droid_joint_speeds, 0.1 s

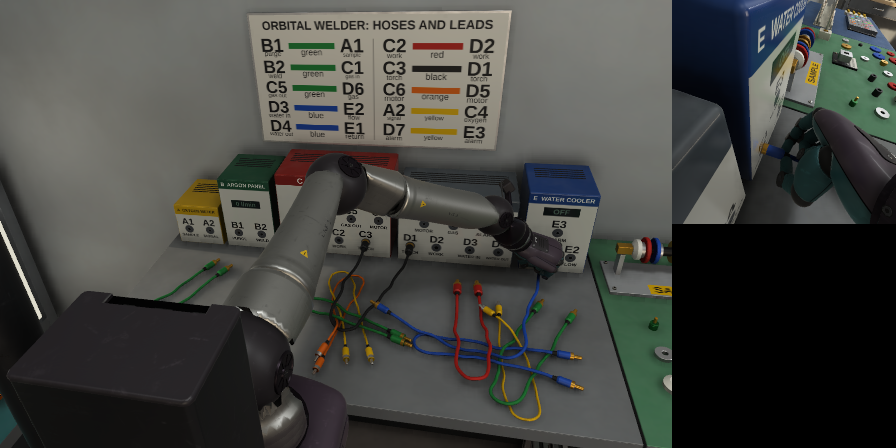R joints 7 82 -54 58 49 23 54, 685 -416 32, 42 -1 -91, -2 -100 0, 0, tips 13 37 106, 18 56 109, 7 45 63, -10 43 56, -22 41 51. Torso joints 693. Base. Camera -347 -221 761, 83 20 -53, 21 -98 -5

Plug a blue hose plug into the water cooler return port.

[0.07, -0.14, 0.23, 0.26, 0.04, -0.23, -0.30, 1.00, 0.000, 0.000, 0.000, 0.000, 0.000, 0.000, 0.000, 0.000, 0.000, 0.000, 0.000, 0.000, 0.000, 0.000, 0.000, 0.000, 0.002, 0.000, 0.01]
